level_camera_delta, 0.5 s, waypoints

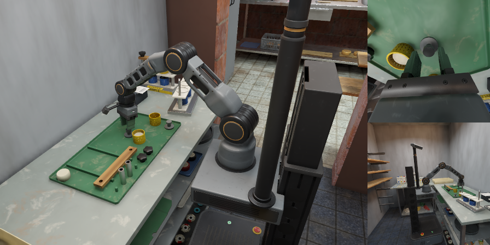R -279 708 1075, -7 99 -7, -68 0 73, 40. Base. Camera 1575, -1 55 84, 100 2 0

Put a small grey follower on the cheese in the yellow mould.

R501524499501501500484 B500500500
